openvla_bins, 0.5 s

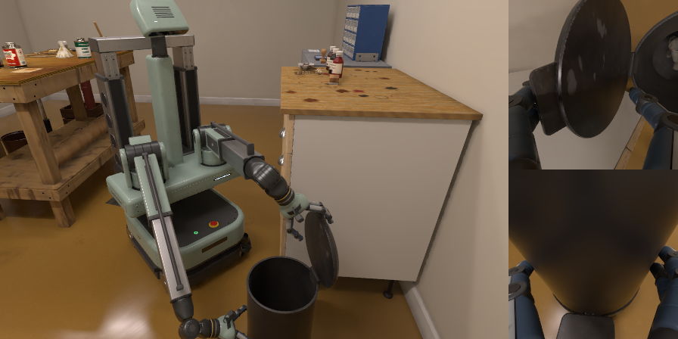R 3 571 1112, 89 18 43, 32 45 -84, 126, tips 0 -84 140, 12 84 140, -12 80 142. L 188 184 972, 62 66 42, -78 59 21, 93, tips 0 56 145, 12 -55 147, -12 -55 147. Camera 1177, 1 -88 -47

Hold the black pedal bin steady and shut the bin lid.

128 128 128 128 128 128 255 128 128 128 128 128 128 128 128 128 44 163 125 127 117 136 189 128 128 128 128 128 128 128 128 128
